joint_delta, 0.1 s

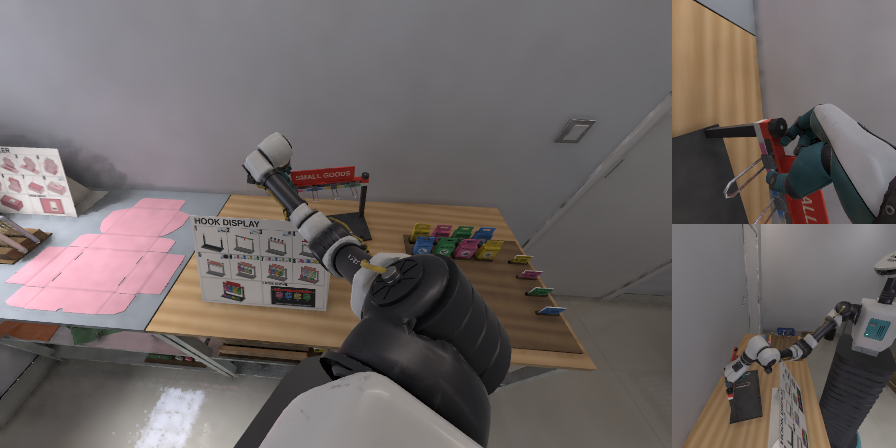R joints 40 27 74 1 -81 -6, 563 -528 244, -15 -37 -92, 97 -24 -6, 23, tips 15 19 124, 15 71 125, 7 43 74, -10 40 66, -22 39 60. Torso joints 449. Base. Head -56 46. Camera 38 -72 733, 39 -57 -72, -82 -57 0

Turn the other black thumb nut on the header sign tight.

R500499499501499499499t500499500i501499500m500500499r500500500l500500500 B500500500 E500500
